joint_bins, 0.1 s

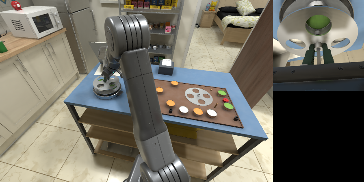R joints -48 42 70 24 46 130, 490 484 99, 5 50 -87, -100 10 0, 19. Torso joints 406. Base. Camera -90 33 616, 70 28 -66, 37 -93 0

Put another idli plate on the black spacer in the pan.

128 128 128 128 128 128 74 128 128 128 128
